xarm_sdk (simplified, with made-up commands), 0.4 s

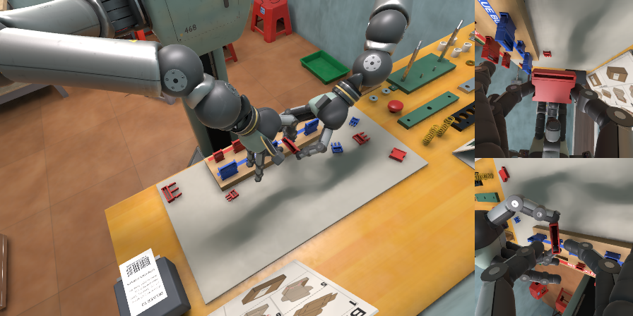R 532 -16 171, 1 58 -82, -1 -82 -58, 24, tips 0 -22 145, 23 101 130, 0 20 147, -23 97 134. L 530 17 135, -3 -80 -60, 100 -3 -2, 42, tips 0 30 145, 23 -77 145, 0 -30 146, -23 -78 144. Base. Camera 841 -244 646, -56 20 -80, 48 87 -12
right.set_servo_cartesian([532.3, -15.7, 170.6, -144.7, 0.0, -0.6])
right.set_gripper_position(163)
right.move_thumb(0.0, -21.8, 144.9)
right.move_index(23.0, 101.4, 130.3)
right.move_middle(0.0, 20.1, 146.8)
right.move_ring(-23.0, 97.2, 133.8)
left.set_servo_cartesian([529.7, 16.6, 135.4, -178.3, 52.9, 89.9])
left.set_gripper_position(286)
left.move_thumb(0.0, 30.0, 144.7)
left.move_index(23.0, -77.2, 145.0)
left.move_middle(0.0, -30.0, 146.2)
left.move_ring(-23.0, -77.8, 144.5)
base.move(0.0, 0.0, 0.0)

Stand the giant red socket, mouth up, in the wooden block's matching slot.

right.set_servo_cartesian([528.9, -9.5, 162.3, -144.6, 0.0, -0.7])
right.set_gripper_position(162)
right.move_thumb(0.0, -21.5, 144.8)
right.move_index(23.0, 102.2, 129.7)
right.move_middle(0.0, 20.2, 146.8)
right.move_ring(-23.0, 102.4, 128.7)
left.set_servo_cartesian([529.0, 17.0, 135.6, -178.3, 53.0, 90.2])
left.set_gripper_position(184)
left.move_thumb(0.0, 18.0, 141.7)
left.move_index(23.0, -77.7, 145.1)
left.move_middle(0.0, -12.0, 141.2)
left.move_ring(-23.0, -77.9, 144.4)
